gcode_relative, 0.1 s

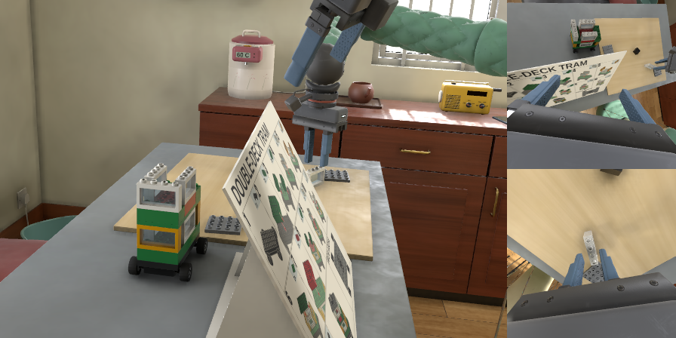R 636 -192 73, 0 -1 -100, 69 -73 0, 29. L 789 305 349, 26 -43 -87, -67 -73 16, 110. Base. Camera 996 1032 440, -17 -94 -30, -99 16 5

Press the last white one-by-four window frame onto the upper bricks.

T1 G91 G1 X0.1 Y0.1 Z-0.5
